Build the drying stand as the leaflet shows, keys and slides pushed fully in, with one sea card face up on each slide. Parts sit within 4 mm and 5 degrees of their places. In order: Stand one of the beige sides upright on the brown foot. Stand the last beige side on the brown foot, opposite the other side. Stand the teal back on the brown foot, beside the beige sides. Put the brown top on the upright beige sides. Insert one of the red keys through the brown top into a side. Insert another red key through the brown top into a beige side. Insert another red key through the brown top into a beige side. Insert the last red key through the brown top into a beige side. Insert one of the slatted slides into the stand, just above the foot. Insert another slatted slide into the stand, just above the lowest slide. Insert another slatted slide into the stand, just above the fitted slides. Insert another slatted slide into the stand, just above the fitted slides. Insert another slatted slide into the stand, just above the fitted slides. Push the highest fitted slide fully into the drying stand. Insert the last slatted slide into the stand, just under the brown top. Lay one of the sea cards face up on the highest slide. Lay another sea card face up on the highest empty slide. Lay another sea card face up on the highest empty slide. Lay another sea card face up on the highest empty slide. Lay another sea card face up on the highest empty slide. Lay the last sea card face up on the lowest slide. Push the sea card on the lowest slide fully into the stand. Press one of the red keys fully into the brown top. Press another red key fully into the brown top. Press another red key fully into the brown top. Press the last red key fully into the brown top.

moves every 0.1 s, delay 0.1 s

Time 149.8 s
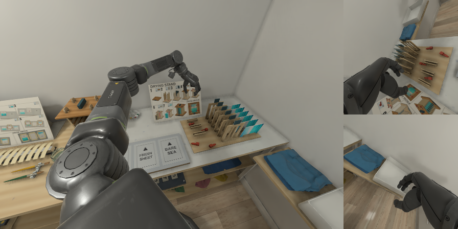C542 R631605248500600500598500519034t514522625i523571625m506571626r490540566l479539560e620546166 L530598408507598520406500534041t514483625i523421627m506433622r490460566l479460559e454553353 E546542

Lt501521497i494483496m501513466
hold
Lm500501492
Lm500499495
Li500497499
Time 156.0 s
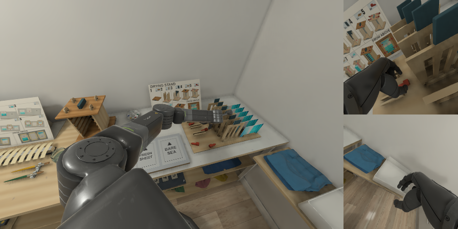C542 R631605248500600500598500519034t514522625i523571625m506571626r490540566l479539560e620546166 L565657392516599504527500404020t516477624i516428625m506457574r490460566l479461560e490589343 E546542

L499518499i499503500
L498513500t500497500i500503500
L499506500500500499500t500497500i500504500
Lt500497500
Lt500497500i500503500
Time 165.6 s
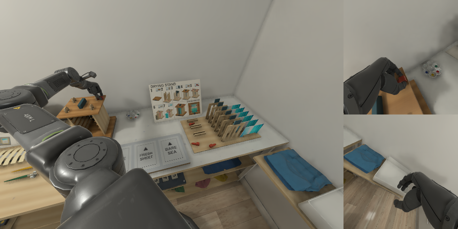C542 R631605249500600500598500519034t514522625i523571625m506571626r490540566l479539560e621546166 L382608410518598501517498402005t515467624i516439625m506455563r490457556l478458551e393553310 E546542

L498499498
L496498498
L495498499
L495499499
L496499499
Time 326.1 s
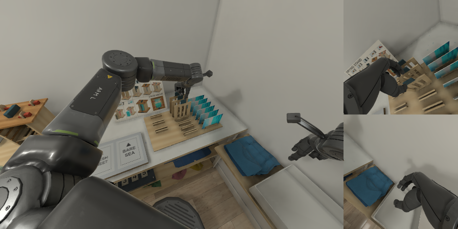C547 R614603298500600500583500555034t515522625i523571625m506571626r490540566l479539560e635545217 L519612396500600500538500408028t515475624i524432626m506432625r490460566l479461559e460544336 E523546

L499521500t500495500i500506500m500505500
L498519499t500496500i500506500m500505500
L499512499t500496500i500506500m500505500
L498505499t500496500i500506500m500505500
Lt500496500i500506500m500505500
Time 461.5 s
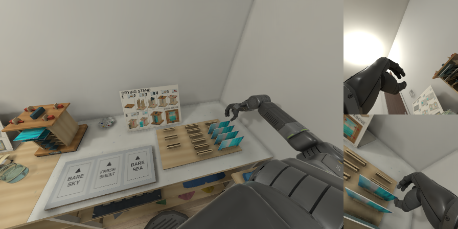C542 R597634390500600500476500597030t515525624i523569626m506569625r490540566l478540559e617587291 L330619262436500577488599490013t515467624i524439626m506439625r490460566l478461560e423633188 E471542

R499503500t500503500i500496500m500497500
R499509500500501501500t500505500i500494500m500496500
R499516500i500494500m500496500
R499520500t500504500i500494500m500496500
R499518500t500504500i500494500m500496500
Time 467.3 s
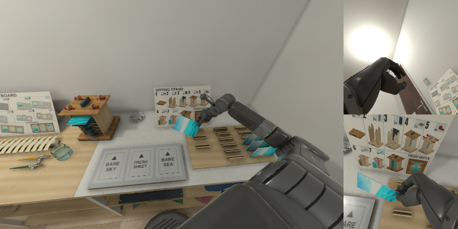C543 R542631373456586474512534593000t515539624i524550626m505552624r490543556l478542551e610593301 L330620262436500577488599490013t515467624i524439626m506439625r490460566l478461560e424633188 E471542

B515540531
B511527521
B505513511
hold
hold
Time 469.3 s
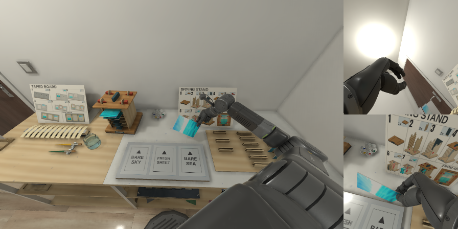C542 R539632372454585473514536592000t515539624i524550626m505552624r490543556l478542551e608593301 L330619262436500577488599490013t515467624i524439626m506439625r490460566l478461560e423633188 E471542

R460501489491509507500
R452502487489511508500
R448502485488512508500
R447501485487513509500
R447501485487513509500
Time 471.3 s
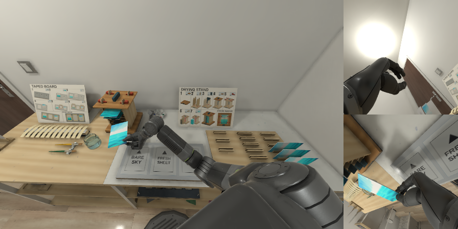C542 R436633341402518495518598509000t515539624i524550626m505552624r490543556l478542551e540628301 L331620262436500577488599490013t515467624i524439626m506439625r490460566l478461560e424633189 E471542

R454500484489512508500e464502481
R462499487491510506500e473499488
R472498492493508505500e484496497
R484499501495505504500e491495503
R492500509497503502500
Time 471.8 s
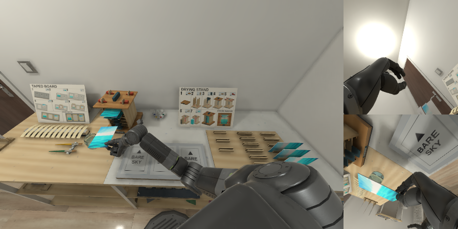C542 R416633335401507510506599490000t515539624i524550626m505552624r490543556l478542551e525628295 L331620262436500577488599490013t515467624i524439626m506439625r490460566l478461560e425633189 E471542

R499500516
R501499519
R502499513
R501499505
R501499501
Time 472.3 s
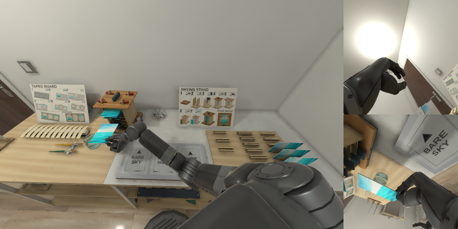C542 R414633341401507511505599489000t515539624i524550626m505552624r490543556l478542551e523626298 L331620262436500577488599490013t515467624i524439626m506439625r490460566l478461560e424633188 E471542

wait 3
R502499500
hold
R502499500
hold
hold
Rt501513495l501499502
hold
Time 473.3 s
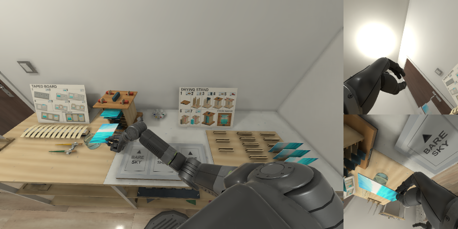C542 R415633342401507511505599489000t514539624i524550626m505552624r490543556l478541552e523626298 L331620262436500577488599490013t515467624i524439626m506439625r490460566l478461560e424633189 E471542

hold
Rl501499501
hold
Rl501499501
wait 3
R502499502502502502500
R502500505503503504500
R502501508503503505500
R502500511502502504500
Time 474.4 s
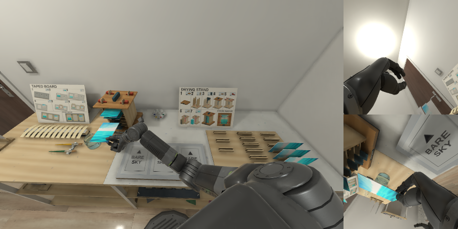C542 R415633343401503514502600491000t514539624i524550626m505552624r490543556l479540553e524627297 L331620262436500577488599490013t515467624i524439626m506439625r490460566l478461560e424633189 E471542

R503500519
R503499527501501500500
R503499533
R503499534
R504500536
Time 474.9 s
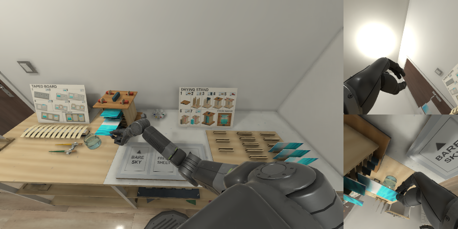C542 R415633355401501516499600493000t514539624i524550626m505552624r490543556l479540553e523624301 L331620262436500577488599490013t515467624i524439626m506439625r490460566l478461560e424633189 E471542

R505501540
R505501544
R505501544
R504502536
R503504527
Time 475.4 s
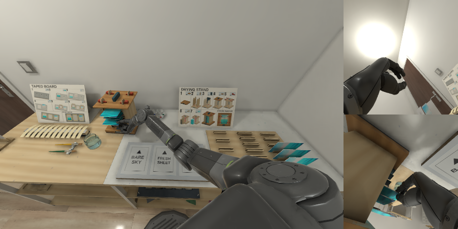C543 R417634376401500515499600493000t514539624i524550626m505552624r490543556l479540553e519614312 L331620262436500577488599490013t515467624i524439626m506439625r490460566l478461560e424633188 E471542

R502502514500500501500
hold
hold
hold
hold
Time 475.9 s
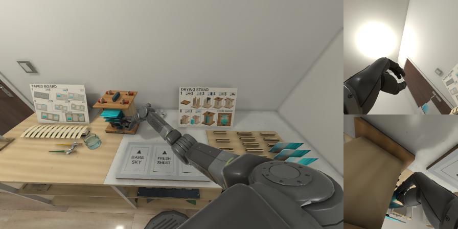C543 R417635381401499515498600493000t514539624i524550626m505552624r490543556l479540553e516609315 L331620262436500577488599490013t515467624i524439626m506439625r490460566l478461560e424633188 E471542

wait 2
R501500500t500507498i499496499m500497499
R501501500t499500500i500499500m500499500
Rt500499500i500501500m500501500
Rt500499500i500502501m500502500
Rt500499500i500503500m500503500
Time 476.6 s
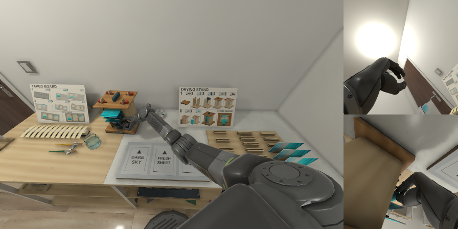C543 R417636382401500515498600493001t514537625i524552626m505553624r490543556l479540553e516609315 L331620262436500577488599490013t515467624i524439626m506439625r490460566l478461560e424633188 E471542

Rt500498500i500503500m500503500
Rt501494499i500509499m500505500r500498503l500500502
Rt501495500m500505501r500499503l500499504
Rt501498500m501504501r500498506l500499503
Rt500501500i500502500r500499504l501499503
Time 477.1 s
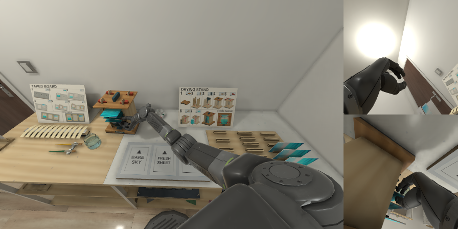C543 R417636382401500515498600493013t515532624i524560625m506559625r490542559l478539556e516609315 L331620262436500577488599490013t515467624i524439626m506439625r490460566l478461560e424633188 E471542

R502499499
R505499495r500500502l501500502
R510499491r500500502e514512496
R514499485r500500502
R517499483r500500502l500501501
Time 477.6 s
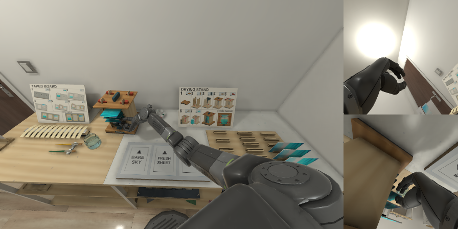C543 R420636378401500516499600493012t515533624i524561625m506560625r490541564l479538559e521613314 L331620262436500577488599490013t515467624i524439626m506439625r490460566l478461560e424633188 E471542

R515499483500500500500
R512499487
R506499492r500499501
hold
hold
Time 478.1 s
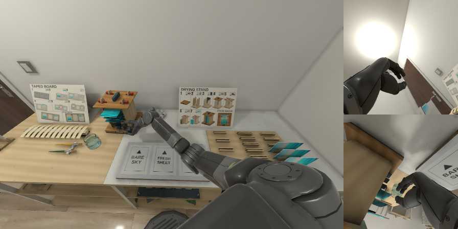C542 R425636373401500516499600493012t515533624i524560625m506560625r490540566l479539559e526619310 L331620262436500577488599490013t515467624i524439626m506439625r490460566l478461560e424633188 E471542

R501499501
hold
hold
B498498498
B491490491
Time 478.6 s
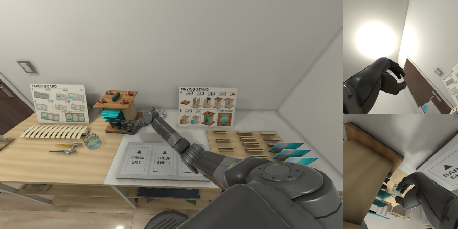C542 R425636373401500516499600493012t515533624i524560625m506560625r490540566l479539559e526619310 L331620262436500577488599490013t515467624i524439626m506439625r490460566l478461560e424633188 E471542

B482479480
B472469470
B464461462
B459456458
B457453454
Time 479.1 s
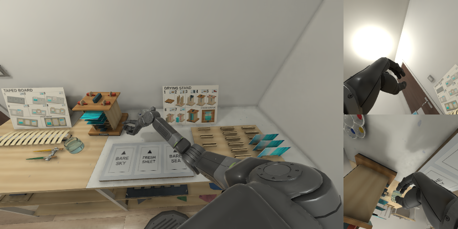C543 R426636373401500516499600493012t515533624i524560625m506560625r490540566l479539559e527619310 L332620262436500577488599490013t515467624i524439626m506439625r490460566l478461560e425633187 E471542

B458455455
B461458459
B467464465
B475472473
B484482482
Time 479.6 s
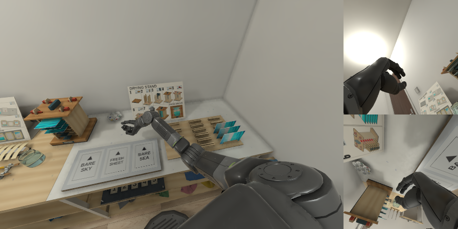C542 R424635373401499516498600493012t515533624i524560625m506560625r490540566l479539559e521619311 L330619262436500577488599490013t515467624i524439626m506439625r490460566l478461560e421633188 E471542

hold
hold
hold
hold
hold
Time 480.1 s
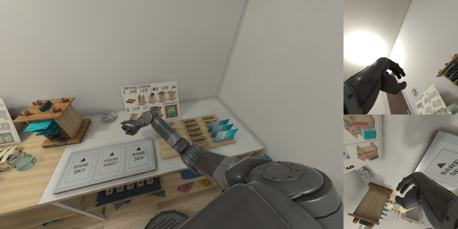C543 R425636373401500516499600493012t515533624i524560625m506560625r490540566l479539559e527618310 L331620262436500577488599490013t515467624i524439626m506439625r490460566l478461560e425633188 E471542

hold
hold
hold
hold
hold
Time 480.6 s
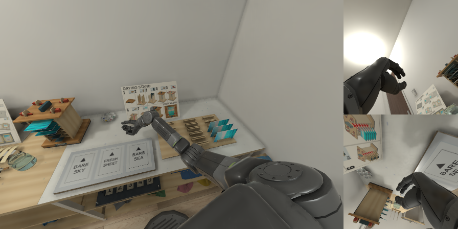C542 R425636373401500516499600493012t515533624i524560625m506560625r490540566l479539559e526619310 L331620262436500577488599490013t515467624i524439626m506439625r490460566l478461560e424633188 E471542

hold
hold
hold
hold
hold
R510500500502498499500t500494500i500506500m500507500
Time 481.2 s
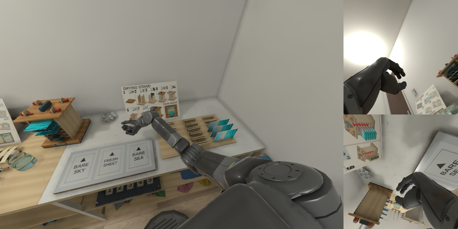C542 R425636373401500516499600493012t515533624i524560625m506560625r490540566l479539559e526619310 L331620262436500577488599490013t515467624i524439626m506439625r490460566l478461560e424633188 E471542

R521500501505495498500t500491500i500509500m500509500
R535500502509492496500e532503507
R545499503511490494500e540502508
R553500503512489493500e544501507
R557499503513487493500
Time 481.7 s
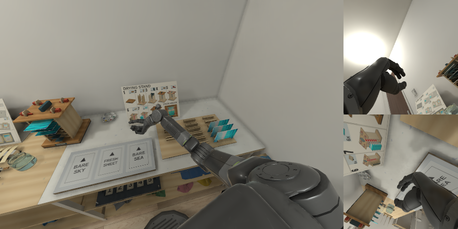C543 R440636374400506505506600506030t515525624i524569625m506569625r490540566l479539559e537620312 L331620262436500577488599490013t515467624i524439626m506439625r490460566l478461560e424633188 E471542

R558498505514486492500
R558497506514487492500
R558497507513487491500
R557496507513487491500
R557495508513487491500
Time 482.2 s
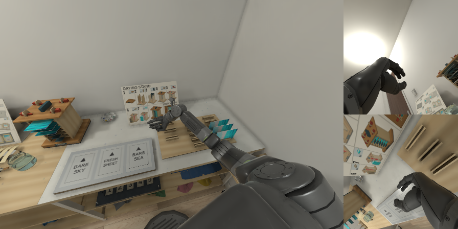C543 R472636376404523483517592535030t515524624i524569625m506569625r490540566l479539559e564616315 L331620262436500577488599490013t515467624i524439626m506439625r490460566l478461560e424633188 E471542

R558496508514487491500
R558495510514488491500
R557495510513488491500
R556494511513488491500
R556495511513487491500
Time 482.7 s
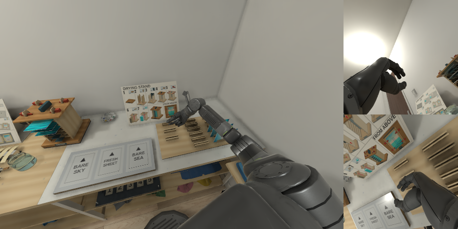C543 R502635381415544472520577560030t515524624i524569625m506569625r490540566l479539559e582608315 L331620262436500577488599490013t515467624i524439626m506439625r490460566l478461560e424633188 E471542

R555496511513487491500
R554496511513488490500
R554496511514488490500
R554495512514488490500e526478494
R553496511513488491500
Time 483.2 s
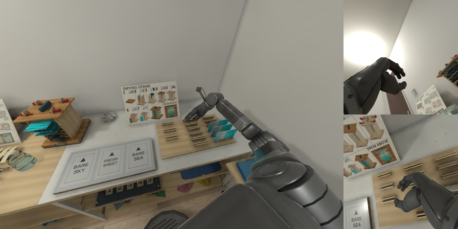C543 R528634386429563467516559579030t515524624i524569625m506569625r490540566l479539559e594600313 L331620262436500577488599490013t515467624i524439626m506439625r490460566l478461560e423633188 E471542

R553497511513488491500
R552498510514488490500
R551497510514488490500
R550497509513488490500
R549498508513488490500
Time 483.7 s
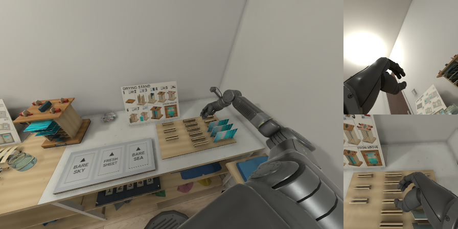C543 R558633392450582472504534594030t515524624i524569625m506569625r490540566l479539559e606589308 L330620262436500577488599490013t515467624i524439626m506439625r490460566l478461560e423633188 E471542

R548499506513488490500
R547499505514488490500
R546499503514488489500
R544500501513488489500
R541500499512489490500
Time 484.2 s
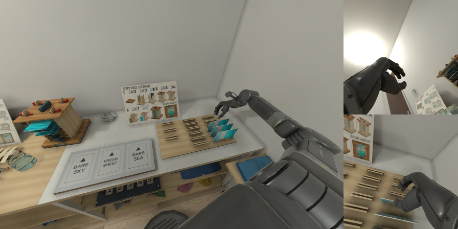C543 R581633395468593484489514598030t515524624i524569625m506569625r490540566l479539559e611584303 L330620262436500577488599490013t515467624i524439626m506439625r490460566l478461560e423633188 E471542

R537500498511490491500
R529500497509492492500
R519500497506494494500
R510499499
R502499500501499499500
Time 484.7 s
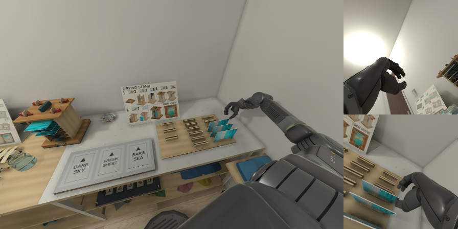C542 R598634395483598496476500597030t515524624i524569625m506569625r490540566l479539559e615584297 L330620262436500577488599490013t515467624i524439626m506439625r490460566l478461560e423633189 E471542

hold
hold
hold
hold
R499499500
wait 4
R497499500
hold
R497499500
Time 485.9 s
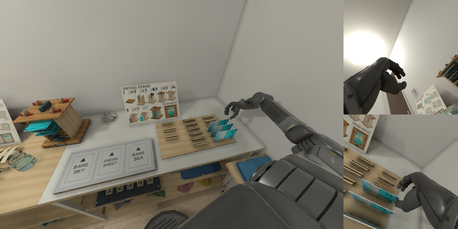C542 R597634395483598496476500597030t515524624i524569625m506569625r490540566l479539559e615584297 L330620262436500577488599490013t515467624i524439626m506439625r490460566l478461560e423633188 E471542

hold
hold
R499504500t500501500i500499500m500498500
R499509500500500499500t500505500i500496500m500495500
R499516500m500495500
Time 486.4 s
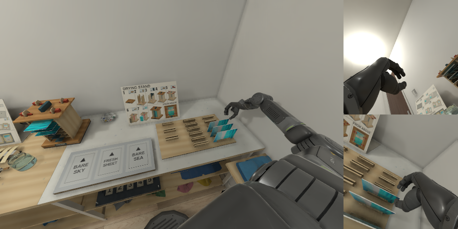C542 R597635395483598496476500597029t515525624i524569625m506568625r490540566l479539559e615585297 L330620262436500577488599490013t515467624i524439626m506439625r490460566l478461560e423633188 E471542

R499520500i500496500m500495500
R499518500t500503500i500496500m500495500
R499513500t500503500i500496500m500495500
R499505501t500503500i500496500m500495500
R499502500t500503500i500495500m500495500
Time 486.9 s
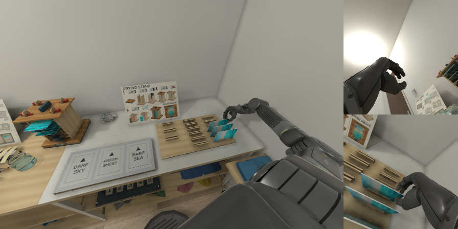C543 R597644395483599496476500597015t515531624i524562625m506559625r490540566l479539559e613589297 L330620262436500577488599490013t515467624i524439626m506439625r490460566l478461560e423633188 E471542

Rt500504500i500495500m500495500
Rt500504500i500495500m500495500
Rt500504500i500495500m500494500
Rt500504500i500495500
Rt500504500i500495500
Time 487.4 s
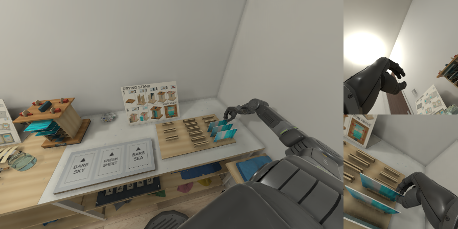C542 R597644395483599496476500597002t515536624i524555626m507552626r490540566l479539559e613589297 L330620262436500577488599490013t515467624i524439626m506439625r490460566l478461560e423633188 E471542

Rt500501500i500498500
Rt500505498i499498499m499496498
Rt501510496i499497498m499493496r500500497l500500497
Rt501513495i498495497m499492495l501500497
Rr500500497
R499498500t501512496m499492496r500500497l501501497
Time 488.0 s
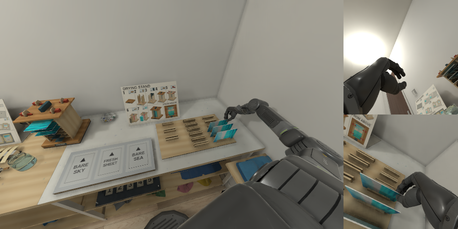C543 R597644395483599496476500597000t515538624i523551624m506551625r490540563l479539557e613589297 L330620262436500577488599490013t515467624i524439626m506439625r490460566l478461560e423633188 E471542

R499490500
R499481500r500500497
R499471500r500501497l500500498e507485499
R498468499e508482499
R495473499499500501500
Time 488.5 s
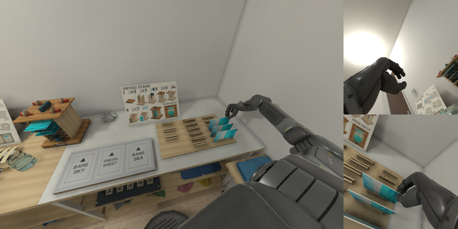C543 R597636395484599496476500597000t515538624i523552624m506550625r490541559l479540554e615586297 L330620262436500577488599490013t515467624i524439626m506439625r490460566l478461560e423633188 E471542

R490484498499501503500r500501498l500501498
R482494497497502506500
R473499494495504508500
R462502490493506511500r500501499l500501499
R454503486491507513500
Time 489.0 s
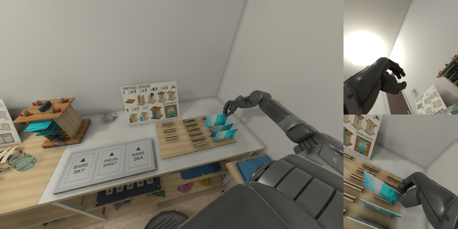C543 R586631392472596491481504598000t515538624i523552624m505550625r490542557l478541551e616584296 L330620262436500577488599490013t515467624i524439626m506439625r490460566l478461560e423633188 E471542

R449504484490508513500
R448504484489508512500e498504501
R448504483487509512500e498500504
R448503484486509511500
R448501485485509509500
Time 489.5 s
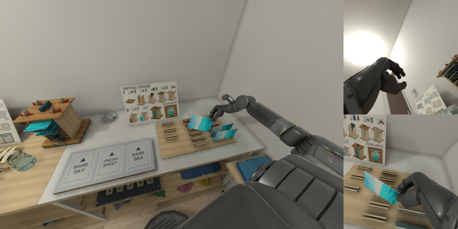C542 R562633384452585479492520598000t515538624i523552624m505550625r490542556l478542551e615586296 L330620262436500577488599490013t515467624i524439626m506439625r490460566l478461560e423633188 E471542

R447501486485509508500
R447501485485510507500
R448502484486511507500
R453504482489512508500
R458507480491512508500t500512496m500494497r499501499
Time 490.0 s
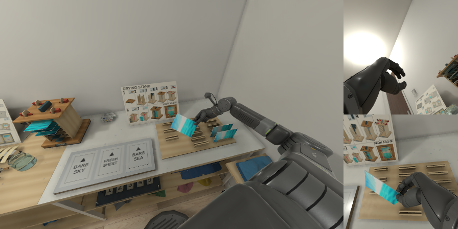C543 R535633375437571469505544590000t515538624i523552624m505550625r490542556l478542551e610589302 L330620262436500577488599490013t515467624i524439626m506439625r490460566l478461560e423633188 E471542

R469508482494510507500
R479506486497507505500
R490504492499504503500
hold
hold
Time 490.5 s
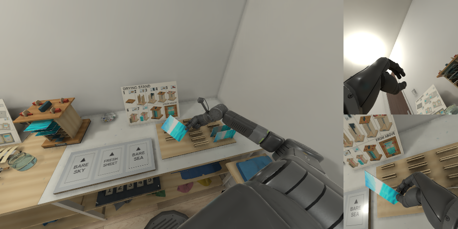C542 R523636368427563473512551585000t515539624i523552624m506550625r490543556l478542551e608596300 L331620262436500577488599490013t515467624i524439626m506439625r490460566l478461560e423633189 E471542

hold
hold
R500499500
R501500500
hold
hold
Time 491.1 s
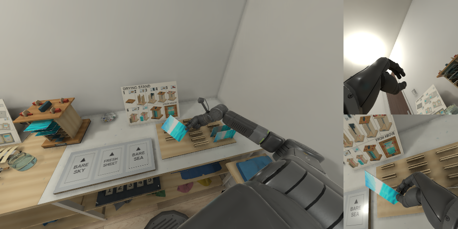C542 R523636368427563473512551585000t515539624i523552624m506550625r490543556l478542551e608596300 L331620262436500577488599490013t515467624i524439626m506439625r490460566l478461560e423633188 E471542

hold
B502503502
Rt499512496 B508510510
B517522520
R495499501500500499500 B526533530
B533542538
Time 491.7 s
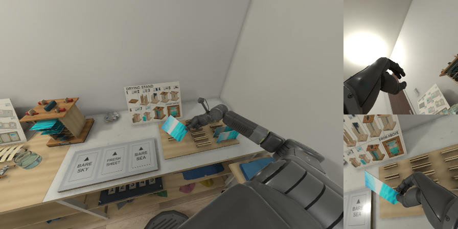C542 R522637368427562473512551585000t515539624i523552624m506550625r490543556l478542551e601596303 L329619262436499577487599490013t515467624i524439626m506439625r490460566l478461560e418633189 E471542

B537548543
B538551545
B537549544
B534544541
B528537534
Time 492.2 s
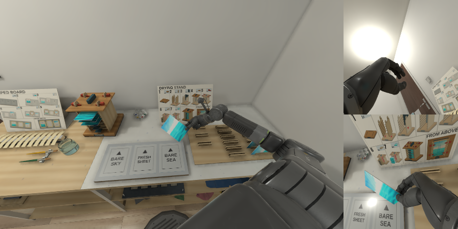C543 R524637368428563473512551585000t515539624i523552624m506550625r490543556l478542551e609596299 L331620262436500577488599490013t515467624i524439626m506439625r490460566l478461560e424633188 E471542

B521528525
B512516515
hold
hold
hold
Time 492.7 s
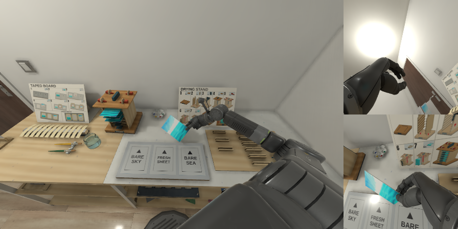C543 R525636368428564473512551585000t515539624i523552624m506550625r490543556l478542551e610596300 L332621262436500577488599490013t515467624i524439626m506439625r490460566l478461560e426633188 E471542

hold
R496499501
hold
hold
hold
